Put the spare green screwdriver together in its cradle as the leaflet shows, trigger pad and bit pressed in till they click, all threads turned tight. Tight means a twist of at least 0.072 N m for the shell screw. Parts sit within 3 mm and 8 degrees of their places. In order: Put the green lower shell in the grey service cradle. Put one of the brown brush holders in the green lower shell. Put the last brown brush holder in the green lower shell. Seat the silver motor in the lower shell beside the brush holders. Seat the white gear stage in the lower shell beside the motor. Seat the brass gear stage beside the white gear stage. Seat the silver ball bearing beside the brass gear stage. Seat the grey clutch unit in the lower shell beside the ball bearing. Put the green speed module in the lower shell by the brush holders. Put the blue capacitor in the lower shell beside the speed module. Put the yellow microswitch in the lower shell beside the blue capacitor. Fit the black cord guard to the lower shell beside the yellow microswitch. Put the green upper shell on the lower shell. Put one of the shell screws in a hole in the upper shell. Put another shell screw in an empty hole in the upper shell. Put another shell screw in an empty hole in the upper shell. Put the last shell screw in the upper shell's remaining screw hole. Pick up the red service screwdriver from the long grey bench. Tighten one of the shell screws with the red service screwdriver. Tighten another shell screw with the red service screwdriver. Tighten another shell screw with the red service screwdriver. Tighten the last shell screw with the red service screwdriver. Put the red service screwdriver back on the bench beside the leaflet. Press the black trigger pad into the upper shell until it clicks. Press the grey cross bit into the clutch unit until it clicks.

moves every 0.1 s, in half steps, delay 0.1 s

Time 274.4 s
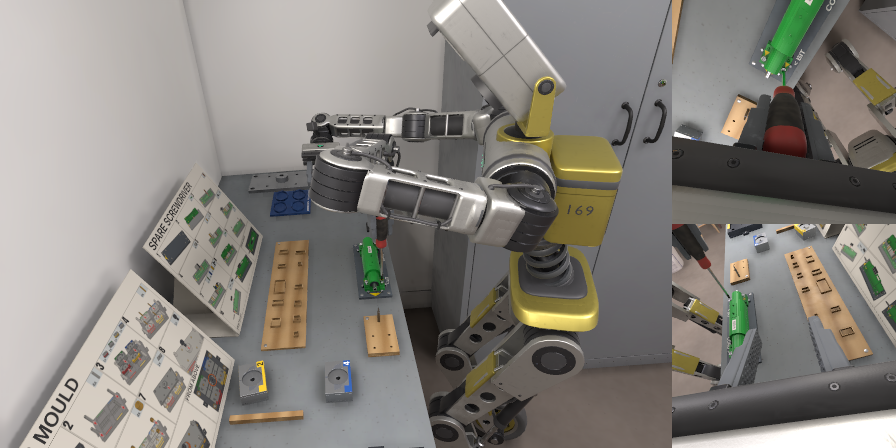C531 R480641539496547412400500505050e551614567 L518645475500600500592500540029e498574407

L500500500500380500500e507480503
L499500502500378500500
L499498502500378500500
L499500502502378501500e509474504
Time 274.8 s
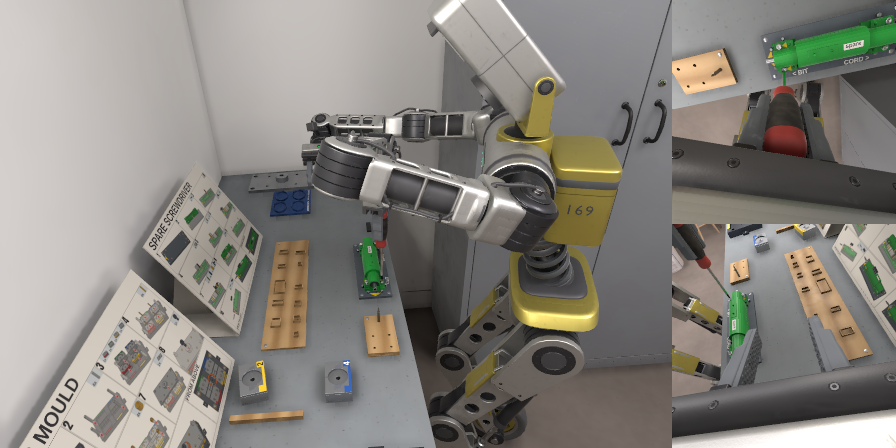C531 R480641539496547412400500505050e551614567 L518645475500600500529500596029e499570408

L498500499500378500500
L500500500500380500500
L500500500500380500500e515472506
L501498498500378500500
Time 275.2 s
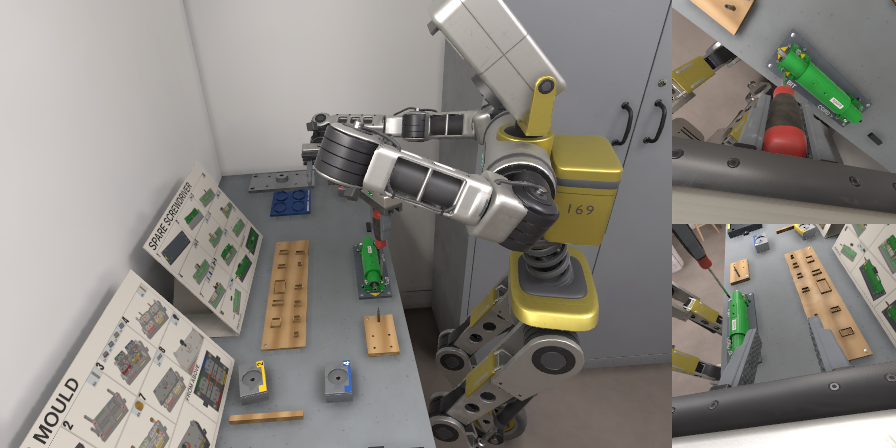C531 R480641539496547412400500505050e551614567 L518645475500600500443500582029e501565409

L499498497500378500500
L498500499500378500500e518468510
L500500500500378500500
L500498500499378502500
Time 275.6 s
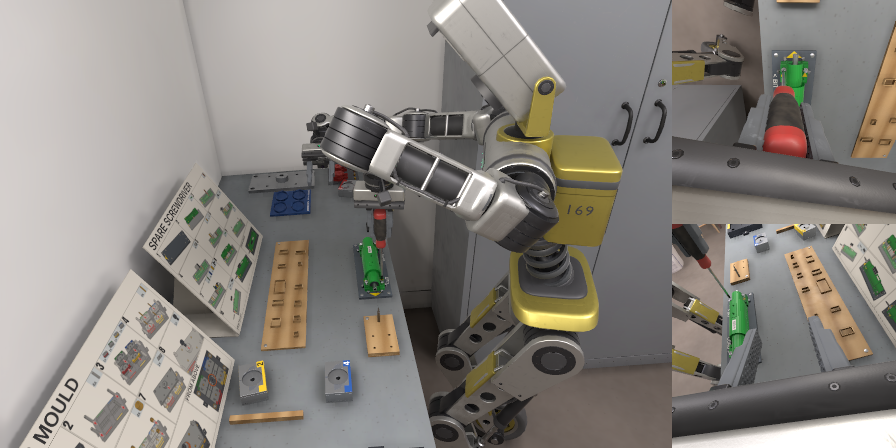C531 R479641539496547412400500505050e551614568 L517645475501600500400501507029e505558411

L501500498500380500500
L500500500500380500500e529464519
L500500500500378500500
L500498500500380500500
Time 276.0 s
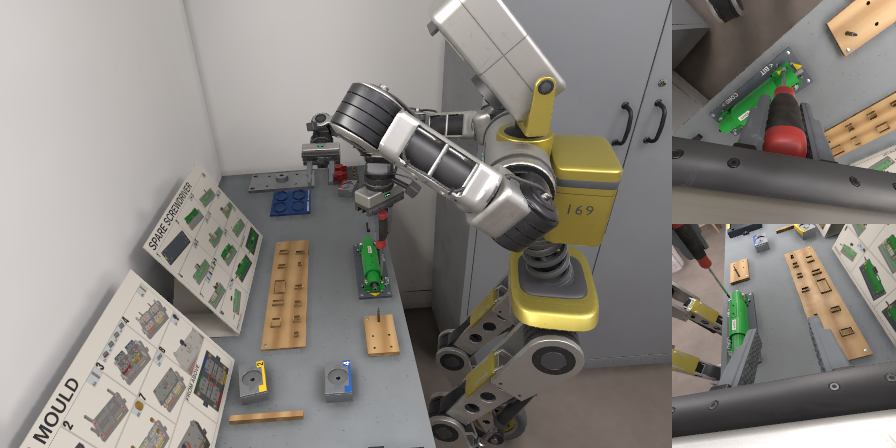C531 R479641539496547412400500505050e551614567 L517645475500600500432500427029e510551414

L501498498500390500500
L501500498498408499500
L502508501498446499500
L500516500500486500500
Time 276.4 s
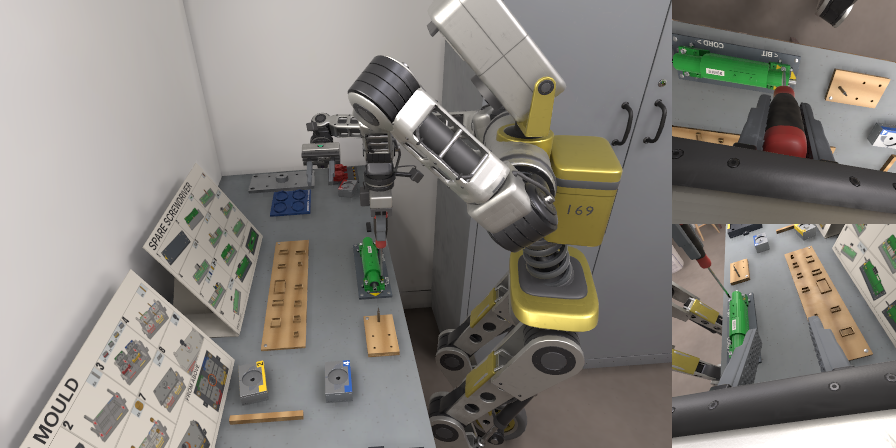C531 R480641539496547412400500505050e551614567 L518645474500600500505500400029e516545418

L500514500500534500500
L500506500500574500500
L500504500500602500500
L498504499500618500500e469534480
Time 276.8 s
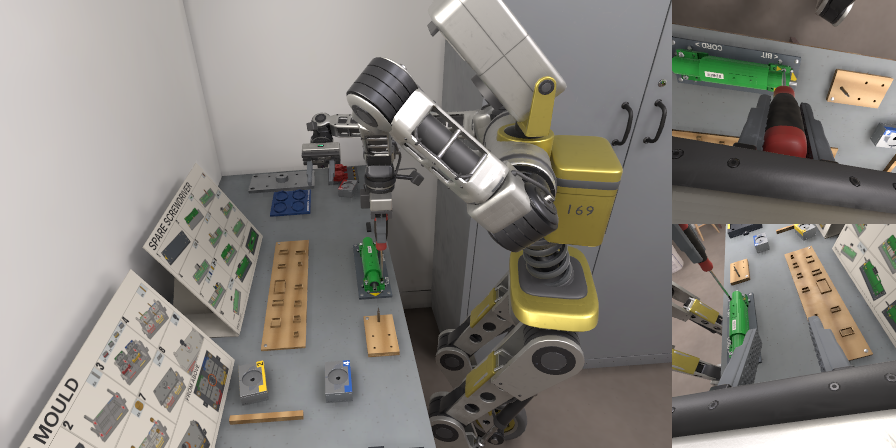C531 R480641539496547412400500505050e551614568 L518647475500600500488500401029e514547419

L498504499500624500500
L498504499500624500500
L498504499500624500500
L498504499500624500500e478532486
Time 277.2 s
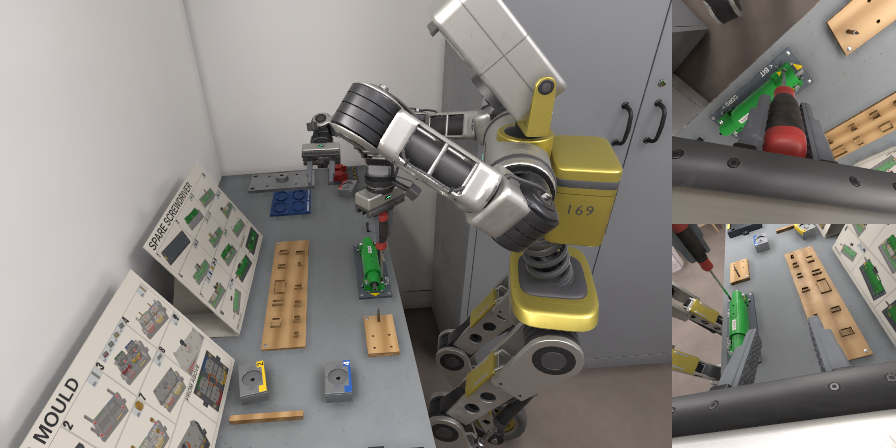C531 R480641539496547412400500505050e551614568 L518647475500600500416500445029e508554414

L498504499500624500500
L500504500500624500500
L500504500500624500500e482530490
L500504500500624500500
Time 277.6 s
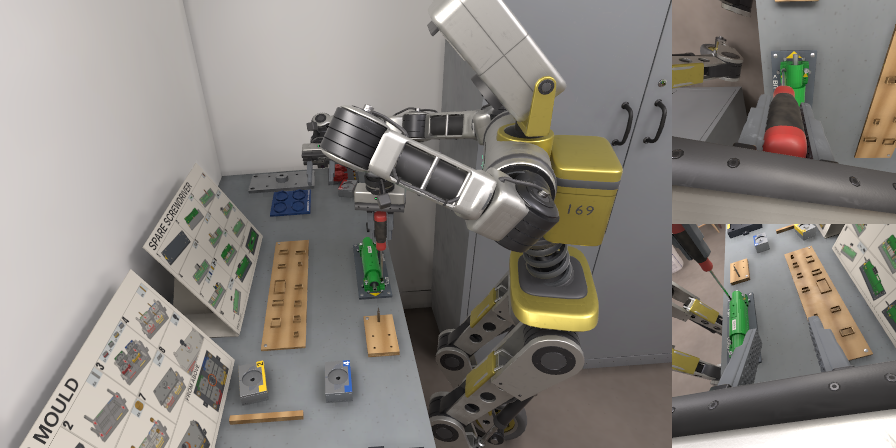C531 R480641539496547412400500505050e551614568 L518647475500600500402500521029e503561411

L498504499500624500500
L498504499501624498500e490526493
L498504499501622498500
L500504500500622500500
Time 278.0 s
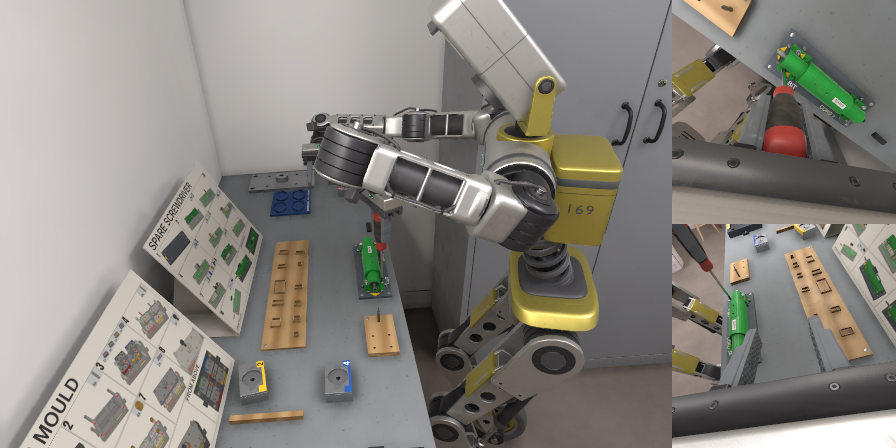C531 R480641539496547412400500505050e551614567 L518647475500600500465500594029e501566410

L500504500500624500500
L500504500500626500500e493520497
L500504500500624500500
L501504498500622500500
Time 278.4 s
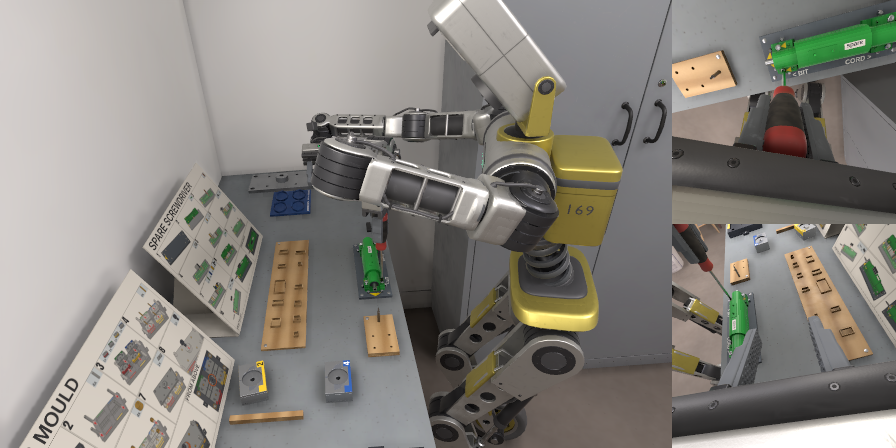C531 R480641539496547412400500505050e551614567 L518647475500600500551500586029e499571409

L501504498501612498500
L498504499501594498500e495516496
L500504500500558500500
hold
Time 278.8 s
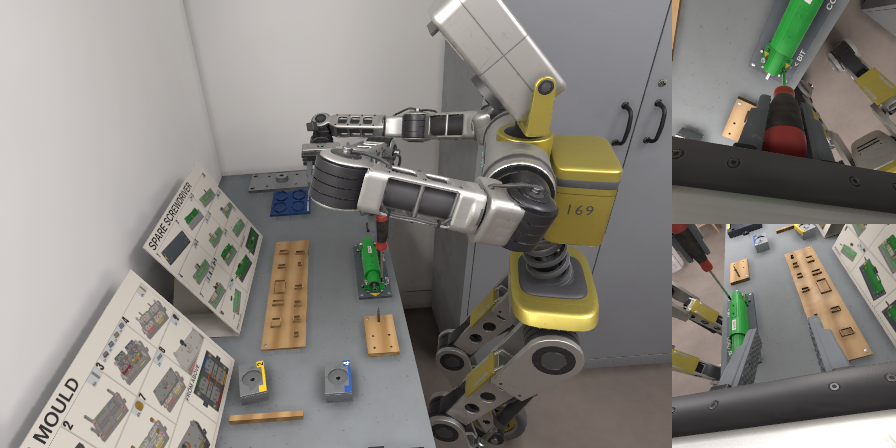C531 R480641539496547412400500505050e551614568 L518647475500600500597500523029e498575408

hold
hold
L498496499
L498488499501496498500
L500488500500464500500
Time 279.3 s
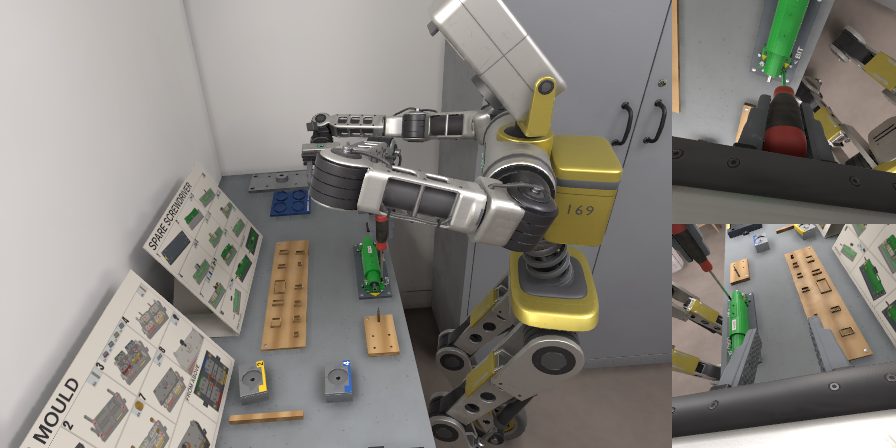C531 R480641539496547412400500505050e551614567 L518647475500600500599500514029e498575408

L500494500500426500500
L500498500500400500500e506480501
L500500500500386500500
L499500502500380500500
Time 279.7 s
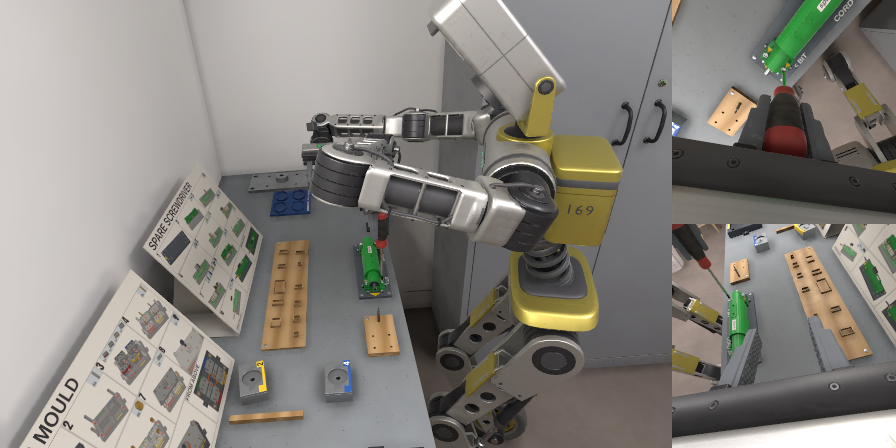C531 R480641539496547412400500505050e551614568 L518645475500600500582500557029e499572408

L499500502500378500500e508476506
L500500500500378500500
L500498500500380500500
L500500500500380500500e513474506
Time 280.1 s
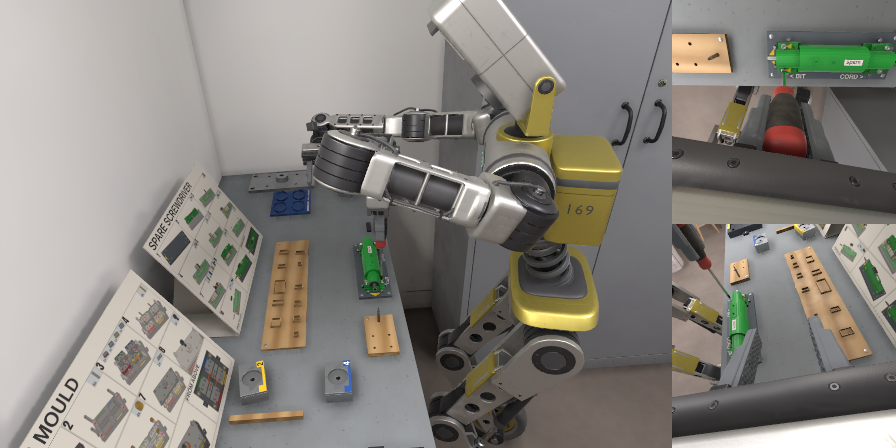C531 R480641539496547412400500505050e551614567 L518645475500600500507500600029e500567409

L498500499500378500500
L500498500500378500500
L500498500500378500500e517468512
L500500500500378500500
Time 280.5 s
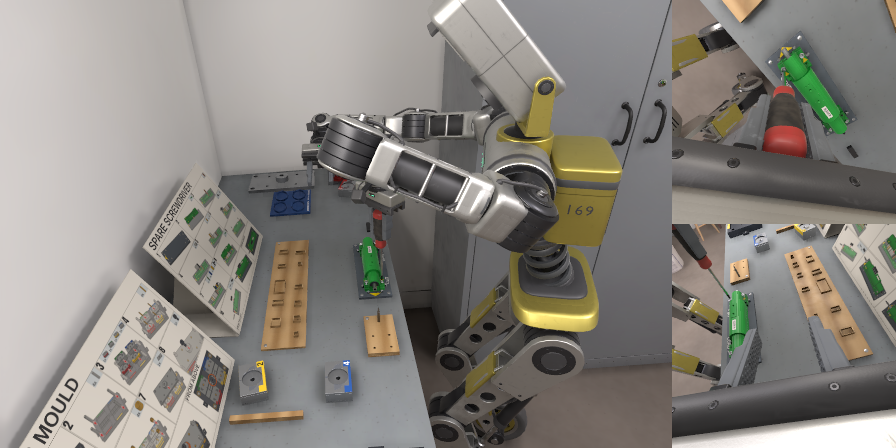C531 R480641539496547412400500505050e551614568 L518645475500600500426500568029e503562410

L500500500500378500500
L499500497500378500500
L499498497500380500500e526464516
L500498500498380499500
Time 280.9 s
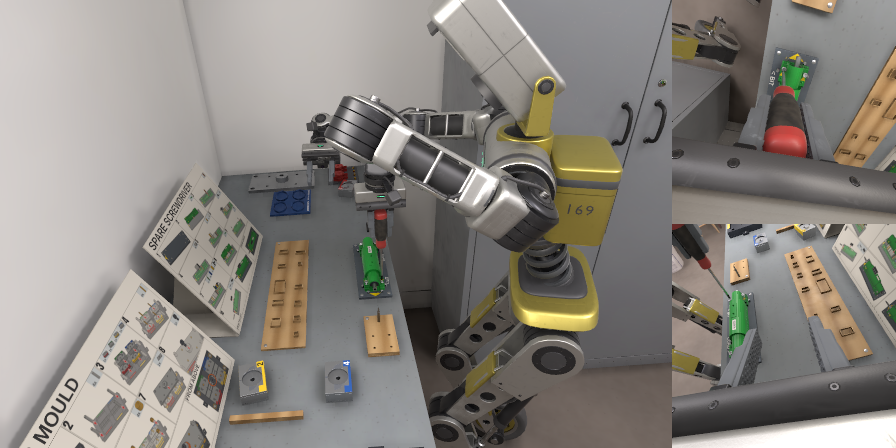C531 R480641539496547412400500505050e551614567 L517645475500600500401500484029e507556412

L500500500498378499500
L500500500499378502500
L501500498499380502500e537462525
L501500498500392500500
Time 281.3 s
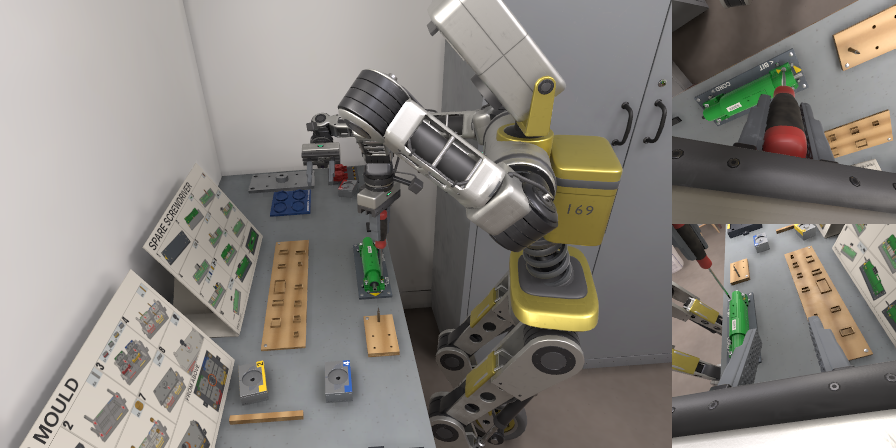C531 R479641539496547412400500505050e551614567 L517645475500600500450500413029e513548416

L500500500500408500500
L500508500500444500500
L500516500500488500500
L500512500500546500500
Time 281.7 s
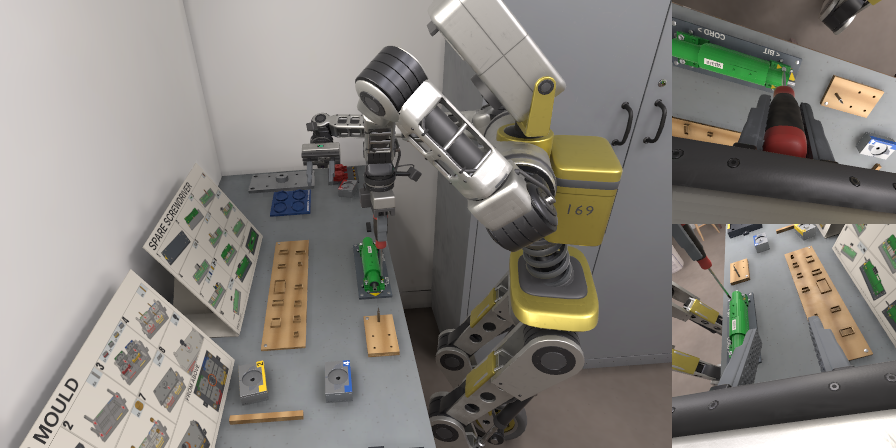C531 R480641539496547412400500505050e551614567 L517646475500600500513500401029e519543421

L500504500500592500500
L500504500500616500500
L498504499500622500500e467536477
L498504499501624498500
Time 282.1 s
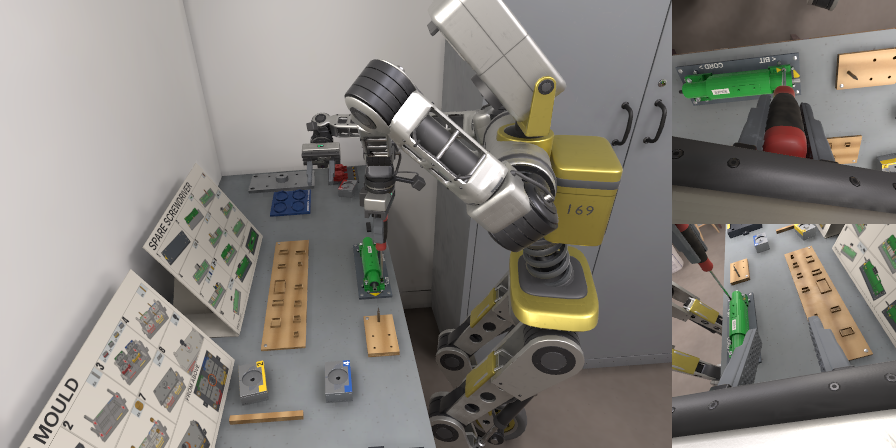C531 R480641539496547412400500505050e551614567 L518647475500600500460500408029e513548418

L498504499500624500500
L500504500500624500500e472536483
L500504500500624500500
L500504500500624500500
